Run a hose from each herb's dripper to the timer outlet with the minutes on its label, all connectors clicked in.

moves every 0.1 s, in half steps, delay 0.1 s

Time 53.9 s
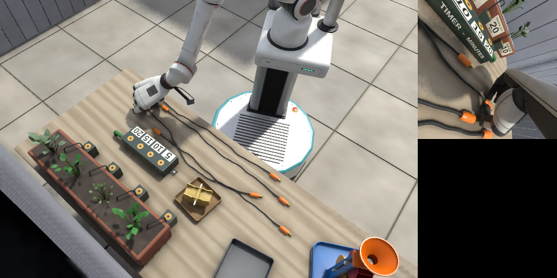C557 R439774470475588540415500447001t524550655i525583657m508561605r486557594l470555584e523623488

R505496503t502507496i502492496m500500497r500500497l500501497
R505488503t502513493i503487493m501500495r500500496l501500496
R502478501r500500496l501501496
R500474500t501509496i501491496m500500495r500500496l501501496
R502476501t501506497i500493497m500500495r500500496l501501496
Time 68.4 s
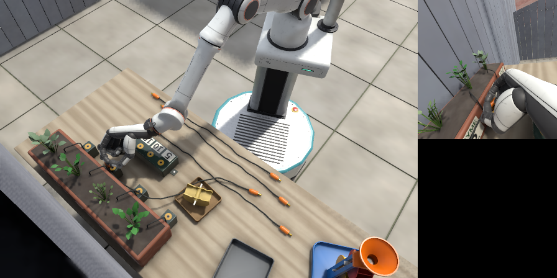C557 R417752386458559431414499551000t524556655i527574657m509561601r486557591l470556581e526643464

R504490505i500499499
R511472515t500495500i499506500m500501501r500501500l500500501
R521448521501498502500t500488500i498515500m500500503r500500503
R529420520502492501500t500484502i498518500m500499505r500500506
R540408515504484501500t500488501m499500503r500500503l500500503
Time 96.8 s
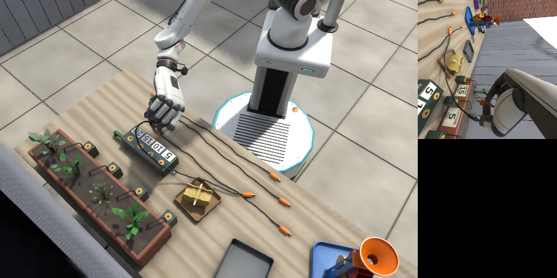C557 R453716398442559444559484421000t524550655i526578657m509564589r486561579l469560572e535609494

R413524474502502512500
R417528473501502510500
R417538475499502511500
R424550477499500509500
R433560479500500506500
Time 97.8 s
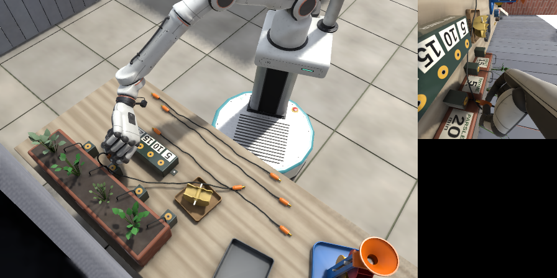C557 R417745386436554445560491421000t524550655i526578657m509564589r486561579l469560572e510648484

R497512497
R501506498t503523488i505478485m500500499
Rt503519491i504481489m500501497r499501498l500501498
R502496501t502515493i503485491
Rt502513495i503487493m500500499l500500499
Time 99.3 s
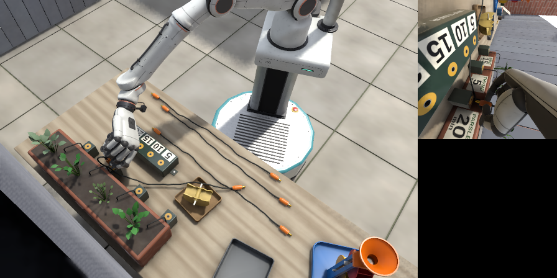C557 R416749385433549444561493421001t525549655i528578657m509565589r486562579l468559571e510651483

R504506499t502513494i501487492
R502498499
R502498501501500502500
hold
hold
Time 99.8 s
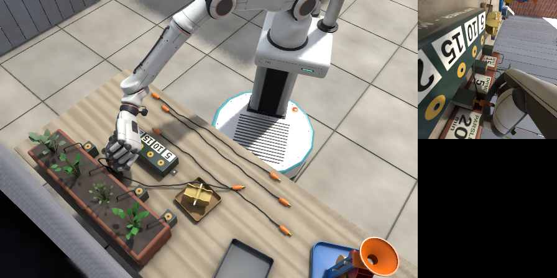C557 R417750385431547445561495421001t525549655i527578657m510564589r486562579l468559572e510652482

hold
R502500501
R503502503
R503502503
R502502501
hold
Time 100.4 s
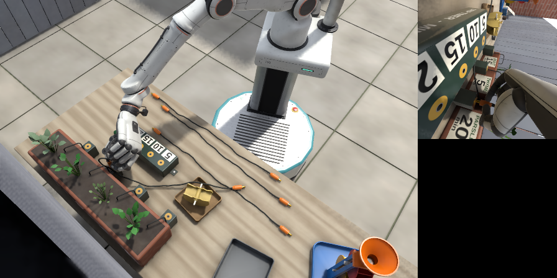C557 R417751385431547444561495421001t525549655i527578657m510564589r486562579l468559572e510652482

R502500501
R502500501
R502504501
R502504501
R502506501t503516493i502485491
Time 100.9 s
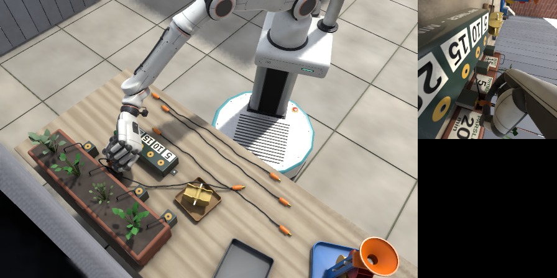C557 R417752385431547444561495421001t524549655i527578657m510564589r486562579l468559572e510653482

R502510501t504519491i503482489
R502510501t504521489i503480487
R502496501t505524488i505478486
Rt505525487i505477485
hold
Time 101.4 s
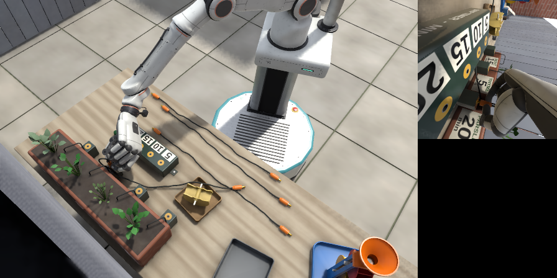C557 R417752385431547445561495421000t524549655i526578657m510564589r486562579l468559572e510653482

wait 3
R504502501t505527485i505475482
R504508501
R504512501
R504514501
R504510501
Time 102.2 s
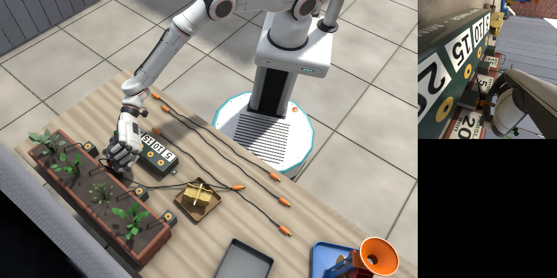C557 R417753385431546444561495421000t524549655i527578657m510564589r486562579l468559572e509654482

hold
hold
hold
R505512503
R505516503
R505520503499500498500
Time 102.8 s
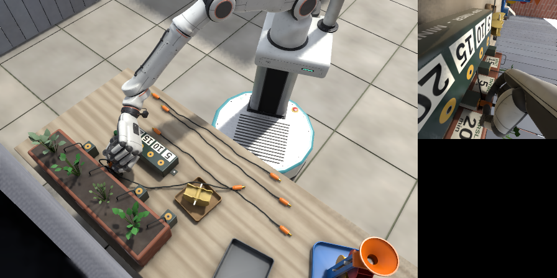C557 R417754385431546444561495421000t523549655i527578657m510564589r486562579l468559572e509654482

R505522503
R505526503
R505530503
R507532502
R507530502
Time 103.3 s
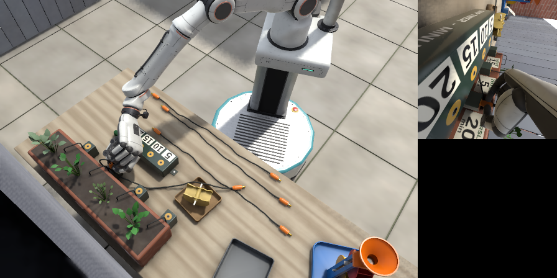C557 R417755385431546444561495421000t522550654i527578657m510564589r486562579l468559572e509656482

hold
hold
R507532502
R507536502
R506526500
R504514501
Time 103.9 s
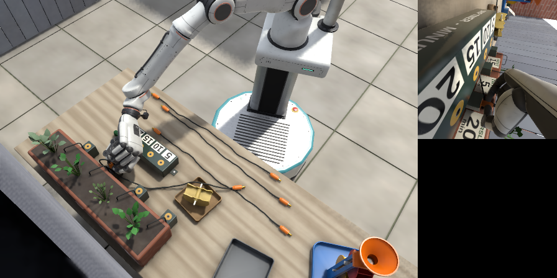C557 R417756385431546444561494421000t520550654i527578657m510564589r486562579l468559572e509657482

R502502499
R500492500
R498490499
R498490499t506527486i505475483
Rt505525487i504477485
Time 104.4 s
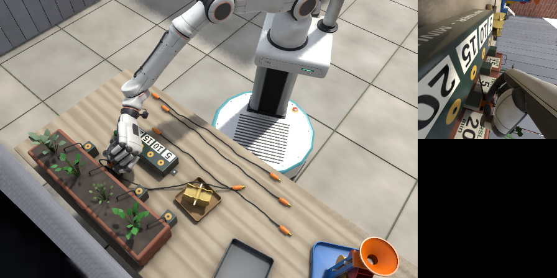C557 R417755385432547444561495421000t522550654i526578657m510564589r486562579l468559572e509656482

Rt506527485i505475483
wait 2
R502494499t503514493i503486492
R504496499t499500500i500499500l500500501
R504498499499498498500t500499500i500501500l500500501
Rt500498500i499502500l501500500
R500498500500500500500t501499500i500503500l501500500
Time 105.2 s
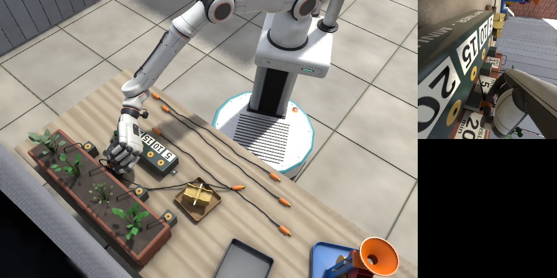C557 R417755385432547444561494421003t521547655i526579657m510564589r486562579l468559573e509656482

Rt501498500i500503500
Rt501492500i498512499m500499506r500497504l501498503
R502496501t502487501i498513499m500499508r500498504l501498504
R505494503t502490500m499501510r500497509l501497508
R508490506t501498500m499500509r500499505l501499505
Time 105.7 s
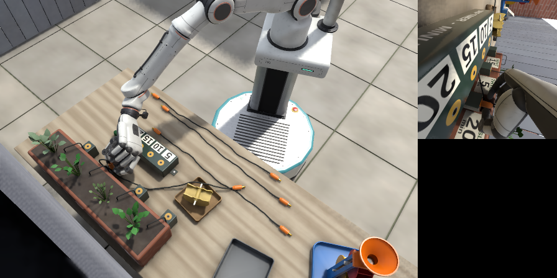C557 R417755385432547444561494421021t524535655i524593656m509563596r486559584l469557577e509656482

R511482509t501504499i500501500m499499508
R514474512t500505500i500499500m500498506r500500503l501500502
R520462517i500499500m500500503l501500502
R525450521m500500502r500500503l500500502
R533438525r500500503l500500503
